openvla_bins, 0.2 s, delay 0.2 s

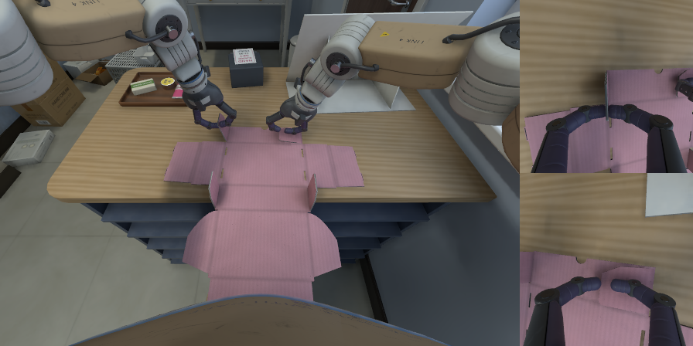R 65 -125 626, -30 31 90, 95 13 27, 12, tips 0 -15 130, 0 13 129. L -111 -129 584, 21 44 87, 98 -10 -18, 0, tips 0 9 129, 0 -6 130. Base. Head 0 54. Camera 1311, 0 -58 -82

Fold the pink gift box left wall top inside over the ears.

132 121 119 128 131 126 29 128 128 128 128 129 129 128 128 128 128 128 128 0 128 128 128 128 128 128 128 128 128 128 128
